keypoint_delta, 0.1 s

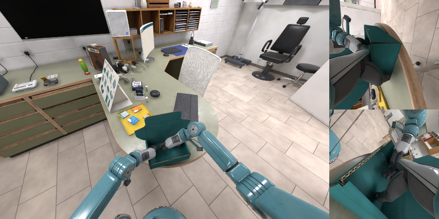R 32 608 312, -11 96 26, -96 -3 -28, 55, tips 14 11 124, 20 79 125, 4 84 125. L -97 606 288, -19 74 64, -96 0 -27, 6, tips 16 -38 122, 21 -59 123, 4 -59 124. Base. Camera 1376, 0 70 72, 100 0 0

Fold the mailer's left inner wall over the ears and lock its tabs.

R502513500503500499495499496t501498501i502504500m500500500 L502498501508501501496500498t502479491i500506498m501508497 B500500500
